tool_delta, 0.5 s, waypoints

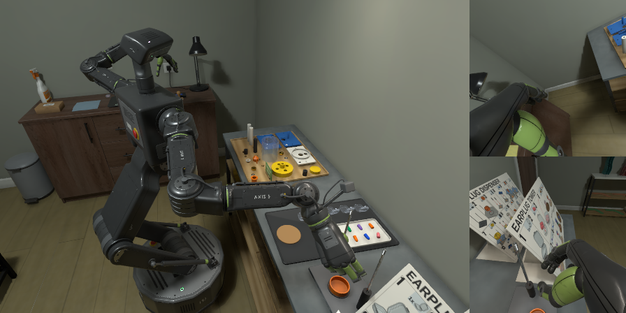R 288 608 419, 57 82 4, 3 3 -100, 21, tips 16 31 123, 24 67 125, 6 67 125, -10 40 65, -22 39 59. L -399 429 1554, 0 100 0, -80 0 -60, 96, tips 15 12 123, 21 -106 124, 4 -106 125, -13 -107 122, -28 -104 102. Base. Camera 815, -1 55 84, 100 3 0

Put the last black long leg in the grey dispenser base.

R565493390537500444508t499494502i500501501m500502501r500500501l500500501 L500500500500500500500 B500500500
